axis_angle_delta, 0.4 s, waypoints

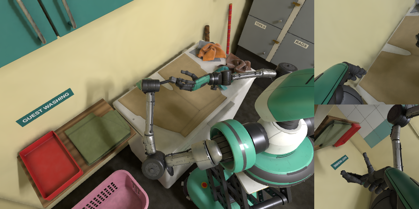R 443 246 1159, 74 66 15, -64 75 -14, 50, tips 15 15 124, 21 80 126, 4 79 125, -13 80 121, -28 82 109. L 432 411 1106, 0 0 -100, -100 0 0, 96, tips 15 12 123, 21 -106 124, 4 -106 125, -13 -107 122, -28 -104 102. Base. Camera -167 531 1906, 55 -14 -83, -31 -95 -4

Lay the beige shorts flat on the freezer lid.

right position: 0.1 0.3 -8.2; rotation: -0.27 0.93 -0.25 46.8; gripper: 5.0; thumb: 0.0 0.0 0.0; middle: 0.0 0.0 0.0; ring: 0.0 0.1 0.0
left position: 0.0 0.0 0.0
